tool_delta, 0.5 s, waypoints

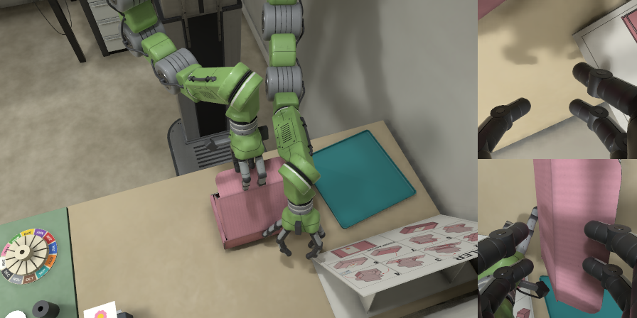R 30 808 401, 9 95 -30, -28 31 91, 46, tips 19 -31 147, 18 31 147, -18 31 147, -18 -31 146. L 175 965 262, 13 89 -43, 95 -24 -20, 107, tips 19 20 147, 18 -103 128, -18 -33 147, -18 19 147. Base. Camera 1826, 1 88 48, 100 -1 0

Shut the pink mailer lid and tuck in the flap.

R500551553488499500501i500501500m500500500r500500499 L500500499499500499501i500500500m500500500r500500500 B500500500
